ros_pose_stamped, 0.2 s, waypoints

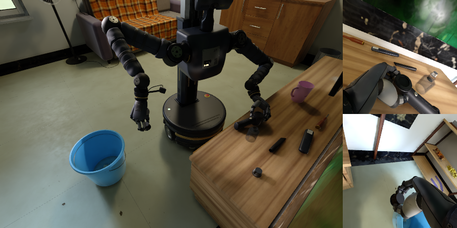R 288 -497 568, -8 12 -99, 74 -66 -14, 26, tips 15 26 124, 24 67 125, 6 67 126, -10 43 56, -22 42 51. L 476 103 505, 44 -75 -50, -86 -51 0, 46, tips 15 -14 124, 21 -74 126, 4 -76 125, -12 -74 122, -27 -72 109. Base. Camera 858 -635 1171, -66 32 -68, 46 89 -2
right_pose: {position: {x: 0.2880, y: -0.4970, z: 0.5682}, orientation: {x: -0.910, y: -0.409, z: 0.010, w: 0.072}}
right_gripper: {position: 0.0257}
right_thumb: {thumb_x: 0.0147, thumb_y: 0.0260, thumb_z: 0.1242}
right_index: {index_x: 0.0240, index_y: 0.0667, index_z: 0.1254}
right_middle: {middle_x: 0.0057, middle_y: 0.0667, middle_z: 0.1256}
right_ring: {ring_x: -0.0105, ring_y: 0.0429, ring_z: 0.0559}
right_little: {little_x: -0.0220, little_y: 0.0420, little_z: 0.0513}
left_pose: {position: {x: 0.4763, y: 0.1029, z: 0.5051}, orientation: {x: 0.751, y: -0.431, z: 0.434, w: 0.248}}
left_gripper: {position: 0.0461}
left_thumb: {thumb_x: 0.0145, thumb_y: -0.0140, thumb_z: 0.1242}
left_index: {index_x: 0.0208, index_y: -0.0742, index_z: 0.1256}
left_middle: {middle_x: 0.0038, middle_y: -0.0760, middle_z: 0.1252}
left_ring: {ring_x: -0.0125, ring_y: -0.0739, ring_z: 0.1217}
left_little: {little_x: -0.0272, little_y: -0.0717, little_z: 0.1091}
base: {forward: 0.0000, left: 0.0000, turn_left: 0.000}

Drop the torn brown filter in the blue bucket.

right_pose: {position: {x: 0.2459, y: -0.5235, z: 0.5541}, orientation: {x: -0.930, y: -0.360, z: 0.008, w: 0.076}}
right_gripper: {position: 0.0108}
right_thumb: {thumb_x: 0.0187, thumb_y: 0.0600, thumb_z: 0.1111}
right_index: {index_x: 0.0212, index_y: 0.0490, index_z: 0.1194}
right_middle: {middle_x: 0.0052, middle_y: 0.0487, middle_z: 0.1173}
right_ring: {ring_x: -0.0107, ring_y: 0.0432, ring_z: 0.0557}
right_little: {little_x: -0.0213, little_y: 0.0411, little_z: 0.0519}
left_pose: {position: {x: 0.4764, y: 0.1033, z: 0.5050}, orientation: {x: 0.751, y: -0.431, z: 0.434, w: 0.248}}
left_gripper: {position: 0.0306}
left_thumb: {thumb_x: 0.0158, thumb_y: -0.0518, thumb_z: 0.1133}
left_index: {index_x: 0.0202, index_y: -0.0539, index_z: 0.1205}
left_middle: {middle_x: 0.0041, middle_y: -0.0656, middle_z: 0.1230}
left_ring: {ring_x: -0.0119, ring_y: -0.0679, ring_z: 0.1207}
left_little: {little_x: -0.0273, little_y: -0.0715, little_z: 0.1091}
